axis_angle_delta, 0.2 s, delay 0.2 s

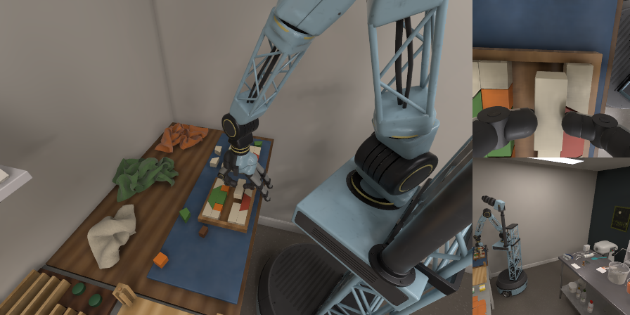R 403 222 74, -3 -4 -100, -82 -57 5, 21, tips 0 -25 158, 30 106 171, 0 20 161, -30 105 171. Camera 16 606 687, 56 -51 -65, -66 -75 3

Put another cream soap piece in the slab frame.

position: 0.2 -0.1 -0.1; rotation: 0.89 -0.45 0.01 0.7; gripper: 0.6; thumb: 0.0 0.3 -0.1; index: 0.0 0.0 0.0; middle: 0.0 -0.5 -0.2; ring: 0.0 0.0 0.0
